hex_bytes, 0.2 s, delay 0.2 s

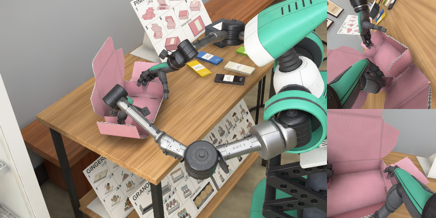R -103 983 1358, -30 88 -37, -70 6 71, 96, tips 14 -26 114, 22 119 115, 3 126 113, -12 120 114, -29 117 93. L -210 987 1199, -30 95 10, -31 0 -95, 0, tips 15 -40 124, 20 -53 125, 4 -52 124, -12 -50 120, -27 -52 109. Base. Camera 1040, -4 62 79, 100 6 0

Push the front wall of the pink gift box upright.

80080080080080080000080382580D8007E980A8037F48047FF7F78127F77F280283381F8507FF71C728FFF7F883E8267FE7D681B8067F180A800800800800800800800800800
